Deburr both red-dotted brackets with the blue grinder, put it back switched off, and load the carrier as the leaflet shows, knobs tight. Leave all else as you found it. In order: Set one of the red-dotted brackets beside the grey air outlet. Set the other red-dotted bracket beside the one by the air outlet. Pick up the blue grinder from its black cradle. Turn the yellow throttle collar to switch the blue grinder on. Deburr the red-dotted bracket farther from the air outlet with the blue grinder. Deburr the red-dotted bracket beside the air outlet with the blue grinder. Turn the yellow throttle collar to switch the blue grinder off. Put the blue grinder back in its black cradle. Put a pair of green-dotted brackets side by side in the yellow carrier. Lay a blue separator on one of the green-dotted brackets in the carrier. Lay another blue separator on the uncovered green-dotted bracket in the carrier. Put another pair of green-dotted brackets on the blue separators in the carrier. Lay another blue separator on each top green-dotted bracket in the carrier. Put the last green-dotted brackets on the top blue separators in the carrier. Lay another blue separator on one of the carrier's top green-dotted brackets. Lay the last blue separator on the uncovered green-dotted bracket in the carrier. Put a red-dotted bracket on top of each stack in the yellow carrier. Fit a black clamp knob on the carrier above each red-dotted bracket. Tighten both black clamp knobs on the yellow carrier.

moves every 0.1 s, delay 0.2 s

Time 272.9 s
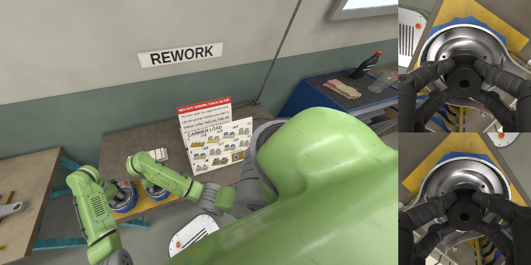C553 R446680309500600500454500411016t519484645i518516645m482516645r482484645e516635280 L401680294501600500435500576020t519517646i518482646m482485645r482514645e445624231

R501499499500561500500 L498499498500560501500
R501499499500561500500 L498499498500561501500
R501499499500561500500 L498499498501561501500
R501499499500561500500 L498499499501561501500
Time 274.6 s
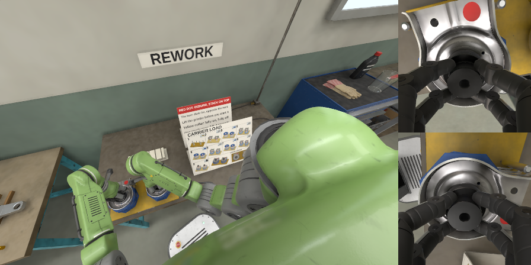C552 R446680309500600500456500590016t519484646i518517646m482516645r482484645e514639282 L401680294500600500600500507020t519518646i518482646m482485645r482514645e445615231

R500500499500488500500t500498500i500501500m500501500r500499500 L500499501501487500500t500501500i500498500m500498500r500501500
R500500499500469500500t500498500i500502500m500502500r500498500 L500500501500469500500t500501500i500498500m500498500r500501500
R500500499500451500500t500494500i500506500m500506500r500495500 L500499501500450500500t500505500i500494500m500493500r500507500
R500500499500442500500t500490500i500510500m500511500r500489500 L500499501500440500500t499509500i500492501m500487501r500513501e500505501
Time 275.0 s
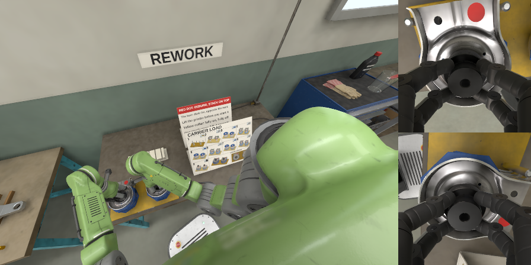C552 R446680309500600500448500586021t519482646i518519646m482518646r482481646e514639282 L401680294500600501599500517025t519521647i518480646m482484645r482517645e445615231

R500500499500441500500t499492501i500508501m500510501r500489501 L500499501500438500500t499507500r500514501
R501499500500440500500m500505501r500494501 L501500500500439500500m500494501r500508501
R502499500500440500500r500499500 L501499499500439500500r500502501
R502499499500441500500t500499500r500501500 L502499499500440500500r500499500
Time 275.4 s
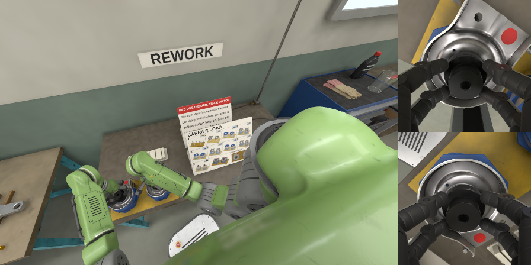C552 R446680309500600500401500515040t519472646i518528647m482529646r482470646e515638281 L401680295500600500549500587041t518529647i518472647m482472646r482529646e445619231

R501499499500440500500 L501499499500439500500r500498500
R501500499500440500500 L501499500500440500500
R501500500500440500500 L501499500500440500500
R501500500500441500500 L501500500500440500500
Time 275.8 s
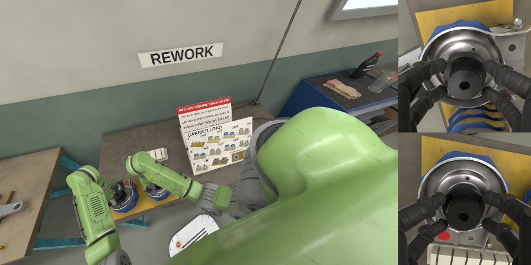C552 R446680309500600500425500434041t518471647i518529647m482529647r482471646e515636281 L400680295500600501464499593042t518529647i518472647m482471647r482529646e445622231

R500499500500441500500 L501500499500439500500
R501499499500440500500 L501500499500439499500
R501499499500440500500 L501499499500439499500
R501499499500441500500 L501499499500440500500
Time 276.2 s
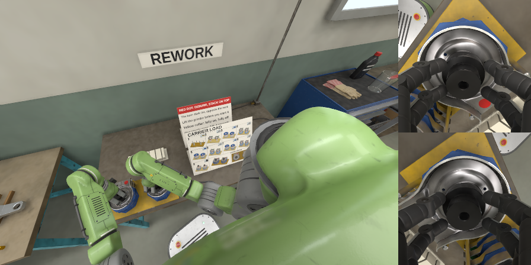C552 R446680309500600500501500400042t518471647i518529647m482529647r482471646e516634281 L401680294500600500405500532042t518530647i518472647m482471647r482529646e445626231

R501499500500440501500 L501499500500440500500
R501500499500440501500 L501499500500440500500
R501500500501441500500 L500499500500440500500e499503502
R501499499501440500500 L501500499500439499500
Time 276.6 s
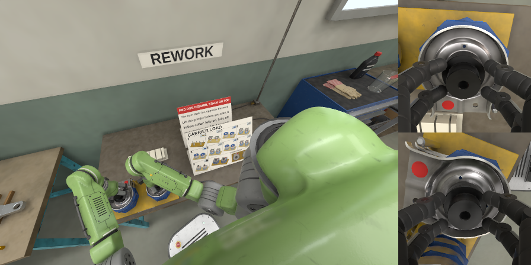C552 R446680309500600500577500437042t518471647i518529647m482529647r482471646e516632281 L401680295500600501415500448042t518530647i518472647m482471647r482529646e444629232

R501499499500440500500e501490500 L501500499500439499500
R501500499500441500500 L501499499500440500500
R501499500500440500500 L501499499500440500500
R501499500500440500500 L501499500500440500500
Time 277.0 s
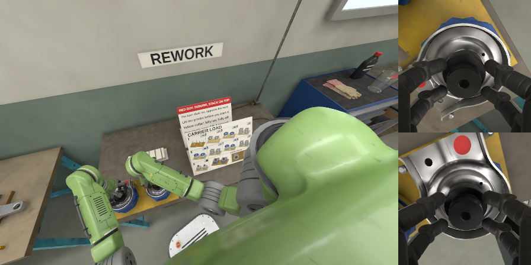C552 R446680309500600500598500518042t518471647i518529647m482529647r482471646e517628281 L401680295500600500486500401042t518530647i518472647m482471647r482529646e444631232

R501499500500441500500 L501500500500439500500
R501499500500441500500 L501499500500439500500
R501500499500444500500 L501499499500444500500
R501500499500464500500 L501499499500464500500
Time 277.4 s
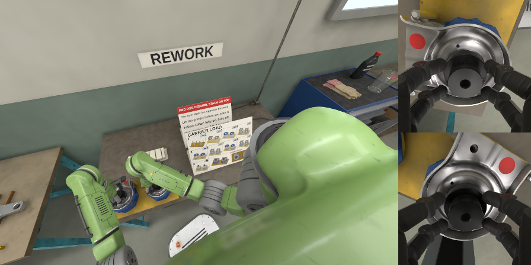C552 R446680309500600500551500586042t518471647i518529647m482529647r482471646e517626280 L401680295500600500567500426042t518530647i518472647m482471647r482529646e444634233

R501499499500486500500 L501499499501486500500
L501500499
L501500499
Rt500503500i500497500m500497500r500502500 Lt500497500i500504500m500503500r500497500
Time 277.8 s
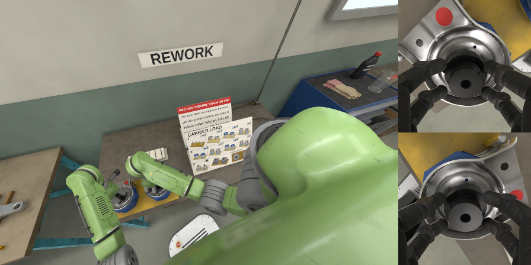C552 R446680309500600500509499600042t518471647i518529647m482529647r482471646e517624280 L401680295500600501592500461042t518530647i518472647m482471647r482529646e444635232

R501500500500502500500t500508500i500491500m500491500r500508500 L501499500500501500500t500492500i500509500m500509500r500492500
R501500500500503500500t500512500i500487500m500488500r500512500 L501499500500503500500t500488500i500513500m500512500r500488500
R501500499500506500500t500511500i500489500m500488500r500512500 L501499499500506500500t500488500i500507500m500512500r500488500
R501500499500512500500t500505500i500501499m500494500r500505500 L501500499500512500500t500495498i500509496m500508497r500492497
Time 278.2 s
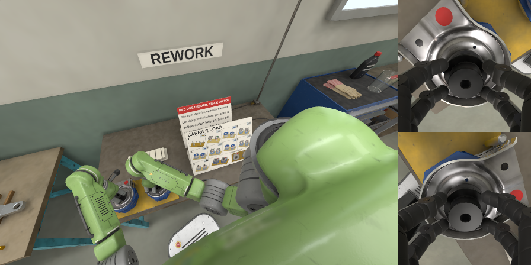C552 R446680309500600500511500599031t518477647i518524647m482524647r482475647e517624280 L401680295500600501592500460031t518524647i518477647m482476647r482524647e444635233

R501500499500528501500t500505498i500492497m500491497r500508497 L500500499500529501500t500497497i500508496m500506496r500493496
R501500499500544501500t500516492i500474488m500474488r500524489 L500500499500545501500t500497497i500510496m500507496r500493496
R501500499500552500500t500526487i500462479m500462478r500536480 L500499499500553500500t500495498r500492497
R501499499500554500500t500526486i500462478m500461477r500537479 L500499499500555500500t500494498i500510496m500507498r500491497
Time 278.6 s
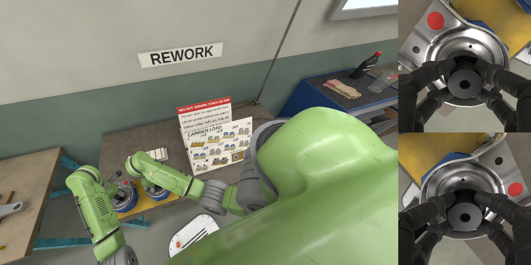C552 R446680309500600501531499595020t519483647i518519646m482520647r482481647e517625280 L401680295500600501581500442021t519519646i518482646m482483646r482519646e444634232

R500499498500554501500t499525486i500463477m500461476r500537477 L500498499500555501500t500493498i500511496m500508498r500490497
R500498498500554501500t498522488i500465479m500464478r500536479 L501498499500555501500i500513495m500509497r500488496e501491500
R500498498500554500500t498520489i500466480m500465480r500535481 L500499499500555500500t499492497i500514494m500510496r500487495
R499498498500554500500t498519490i500468482m500466481r500534482 L500499499500555500500t499492497i500515494m500512495r500486495
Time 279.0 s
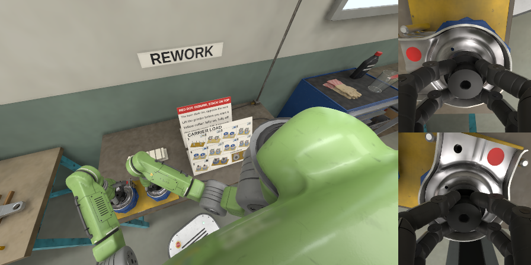C553 R446680309500600500593500537009t521489644i518514645m482516646r482483645e517629280 L401680294500600500507500400020t519518645i518483646m482484645r482518645e444631231

R499498498500554501500 L500498498500555501500t499491496i500516493m500513495r500485494
R499498498500555501500t498518490i500469482m500467482r500532483 L500498499500555501500t499490496i500518492m500514494r500484493
R499498498500555500500i500469483m500468483 L500499499500555500500t500490496i500519492m500515494r500483493
R499498498500554500500t498517491 L500498499500555500500t500489495i500520491m500516493r500482492
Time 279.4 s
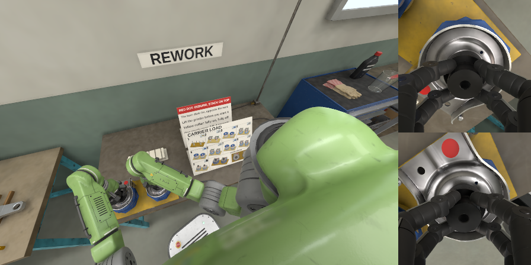C553 R446680309500600500596500470009t521489644i518514645m482516646r482483646e517630280 L401680294500600500441500419019t519518645i518483645m482484645r482517645e444629231

R499498499500554500500 L499498499500555500500t500488496i500521491m500517493r500481492
R499498499501552501500 L499498499501553501500t499488495i500523490m500519492r500480491
R499498499501543500500 L499498498501544501500t499487495i500524489m500520491r500479490
R499498499500533500500 L499498499500533501500t499487494i500525488m500521490r500478490
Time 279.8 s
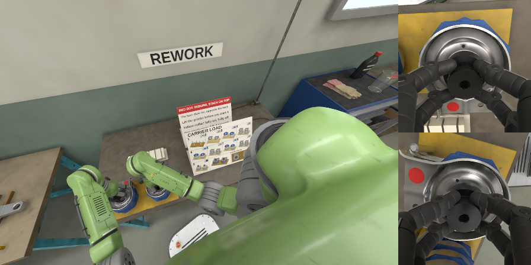C553 R446680309500600500537500407009t521488644i518514645m482516646r482483646e516633280 L401680294501600500400501496018t519517645i518483645m482484645r482517645e444626231

R499498499500528500500 L499498499500528500500t499486494i500526488m500522490r500476489e499492501
R499498499501526501500 L499498499500527500500t499485493i500528486m500523489r500476488
R499498500501526501500 L499498499500526501500t499484493i500529485m500524488r500475487
R499498500500527500500 L499498499501526501500i500530484m500525487r500473486
